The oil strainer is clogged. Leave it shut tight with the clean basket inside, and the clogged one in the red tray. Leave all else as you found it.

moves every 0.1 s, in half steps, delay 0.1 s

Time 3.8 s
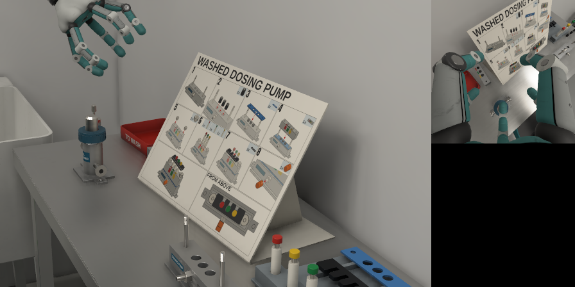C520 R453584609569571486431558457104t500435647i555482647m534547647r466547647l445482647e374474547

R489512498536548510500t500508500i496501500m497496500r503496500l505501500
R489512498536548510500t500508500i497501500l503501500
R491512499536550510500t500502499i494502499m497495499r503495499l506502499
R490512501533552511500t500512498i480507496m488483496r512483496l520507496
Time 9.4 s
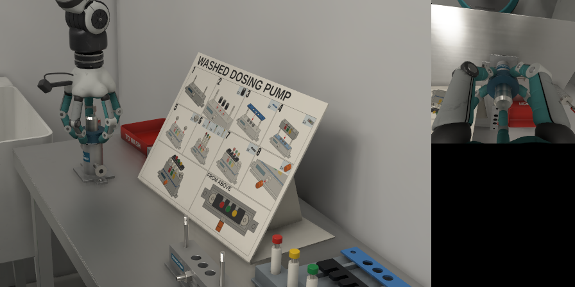C520 R438630613499600500537500593051t500467646i531490646m520527646r480528646l468490646e397487565

R499496497500418500500
R499496497500404500500
R498496496500402500500
R498496496500402500500
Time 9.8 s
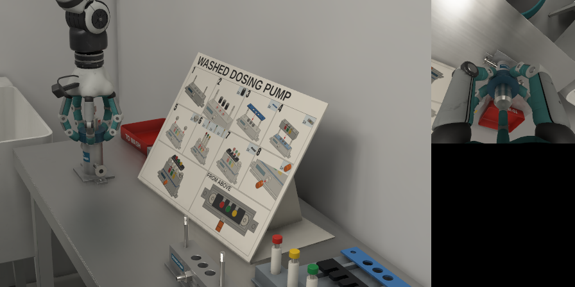C520 R438630613499600500481500598051t500467646i531490646m520527646r480528646l468490646e397487565

R498496496500402500500
R498496496500402500500
R498496496500404500500
R498494496500404500500
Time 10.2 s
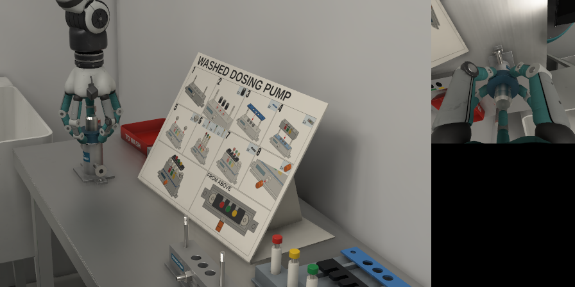C520 R438630613500600499420500560051t500467646i531490646m519527646r480527646l468489646e397487565

R498494496500402500500
R499494495500402500500
R499494495500402500500
R499492495500402500500
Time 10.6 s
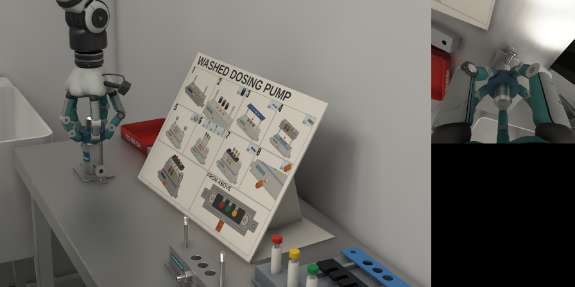C520 R438630613500600499400500491051t500467646i531490646m519527646r480527646l468489646e397487565

R499492495500410500500
R499492495500444500500
R497492493500480500500i465512479m477470478r525470478l536513478
hold
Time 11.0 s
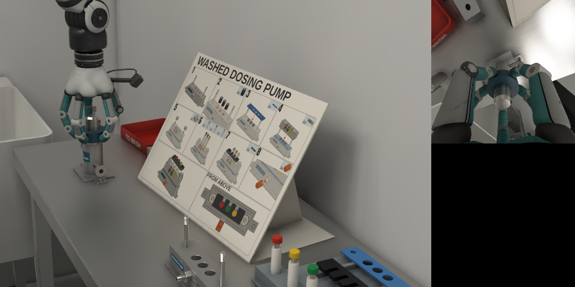C520 R438630613500600500419500442051t500467646i531490646m519527646r480527646l468489646e397487565

hold
R499498497500500500500
hold
hold
hold
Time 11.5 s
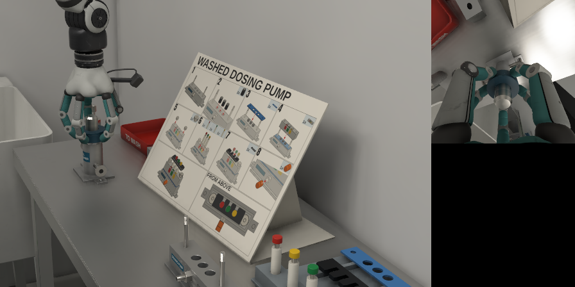C520 R438630613500600500419500441051t500467646i531490646m519527646r480528646l468490646e397487565

R499498497500500500500
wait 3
R498496496500504500500t500518492i474508487m483477487r519478487l527510487
R499494495500508500500t500505498i492503497m495493497r506493497l508503497
R499494495500508500500t500499500i500501500m499500500r499500500l500499500
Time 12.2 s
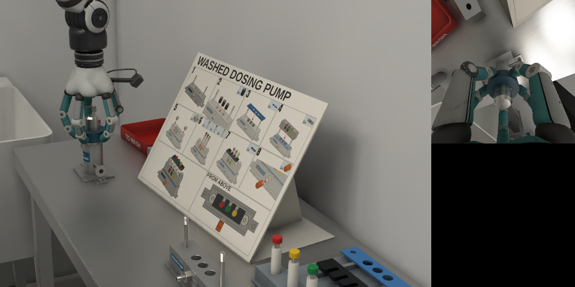C520 R438630613500600499418500443052t500467646i532489646m520527646r480528646l468490646e397487565

R499496495500508500500i500501500m500501500
R499496495500510500500i500501500r500500499l500500499
R498498496500516500500t500500499i501500500m500501500r500500499
R499498497500548500500t500498500i503499500m501503500r499502500l499500500
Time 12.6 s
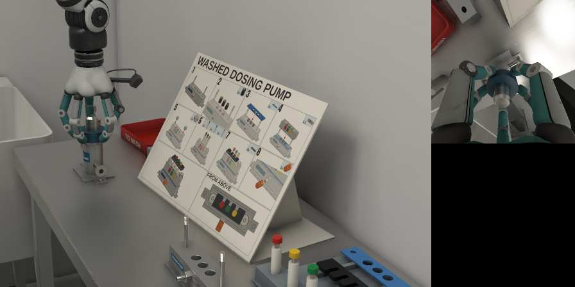C520 R438629613500600499414500449056t500464646i533489647m521529647r478529646l465489647e397487564

R499498497500582500500t500497499i504499499r498503500l498499499
R499500497501598498500i502499499
R499500497501602498500t500500499i501500500r499501500l499499500
R500498500500606500500t500500501i501500500m501501499
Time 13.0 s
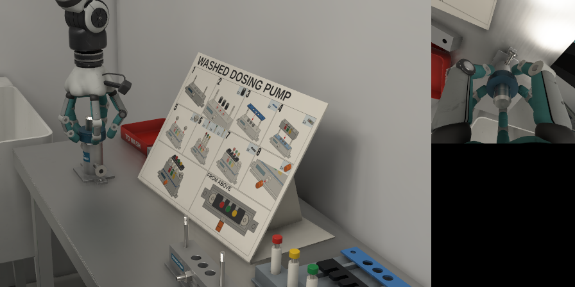C520 R438630612500600500400500507062t500461645i536488646m521531647r477532646l463488646e397487565

R501498498500608500500m502501500
R499498497500608500500t500499501i501499500
R499498497500606500500
R499498497500606500500t500499500r500501500
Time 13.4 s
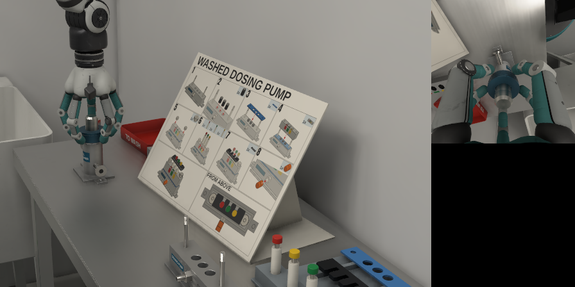C520 R438630613500600499436500577063t500461646i537488646m523532647r477532646l462488646e397487565

R499498497500608500500
R499498497500606500500
R499498497500604500500i501500501
R499498497501604498500
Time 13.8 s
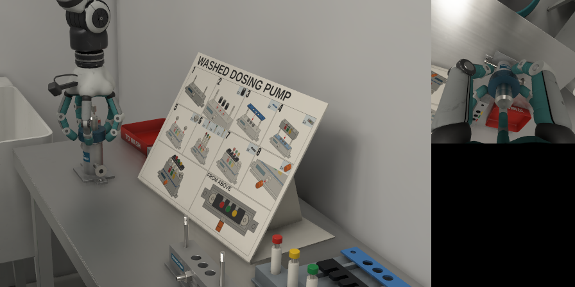C520 R438630613499600499510501599064t500460646i537488646m523532647r477533646l462488646e397487565

R498498499501602498500
R498498499502602501500
R499498497502602501500
R500498496500602500500
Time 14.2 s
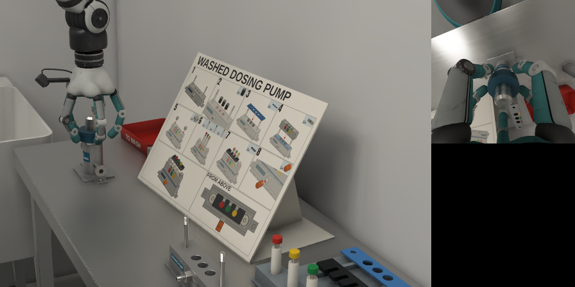C520 R438630613499600500577500564064t500460646i538488647m523532647r477533646l462488646e397487565

R499498497500602500500
R499498497500602500500
R499498497500602500500
R499498497500602500500
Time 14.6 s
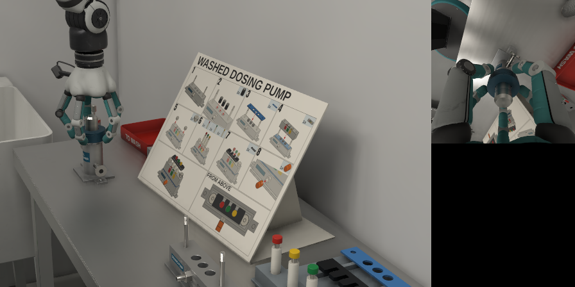C520 R438630613500600500600500492064t500460646i538488647m523532647r477533646l462488646e397487564

R499498497500604500500
R498498496500604500500
R497498498501602498500
R498498499501602498500
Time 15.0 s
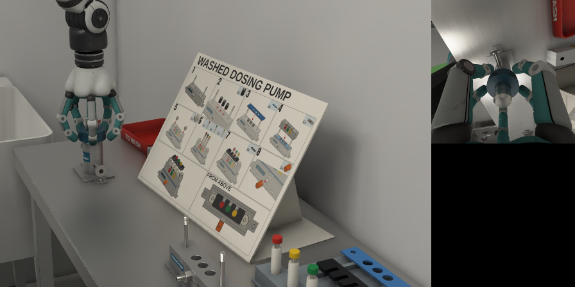C520 R438630613500600500565500424064t500460646i538488647m523532647r477533646l462488646e397487564

R499498497500602500500
R499498497500602500500
R499498497500602500500
R499498497500598500500
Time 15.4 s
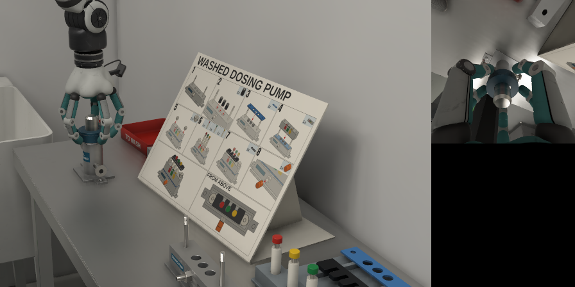C520 R438630613500600500494500400064t500460646i538488647m523532647r477533646l462488646e397487565

R499498497500564500500
R499498497500524500500
hold
hold
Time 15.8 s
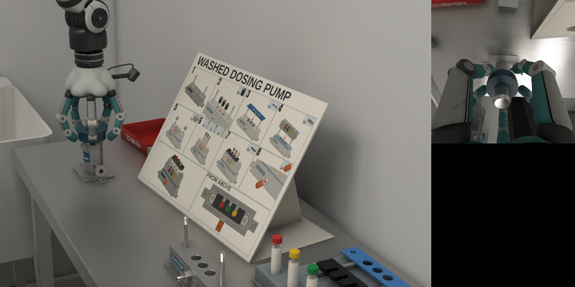C520 R438630613500600499457499410064t500460646i538488647m523532647r477533646l462488646e397487565

R499498497501496498500t500502500i496501500m498497500r501498500l502501500
R499498497501492498500t500504500i494502500m497496500r502496500l504501500
R498498499500492500500t500504500l504501500
R499498497500492500500t500504500i494502499m497496499r503497500l504501500
